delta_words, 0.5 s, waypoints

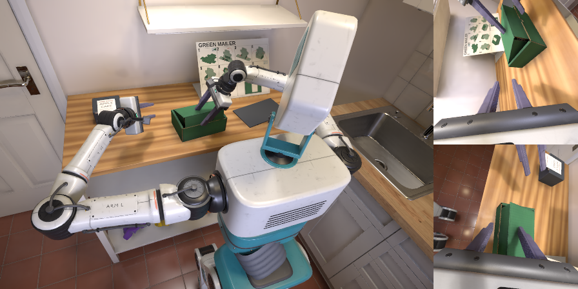R -5 643 805, -45 89 10, -37 -28 89, 70. L -210 618 783, 25 46 85, 17 84 -51, 36. Base. Camera 767, 7 71 70, 100 -9 0

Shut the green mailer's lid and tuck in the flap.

R right 4 down 42 near 10 tipnear 1 close 1 L left 130 down 20 away 20 tipnear 12 ccw 17 tipleft 9 B500500500
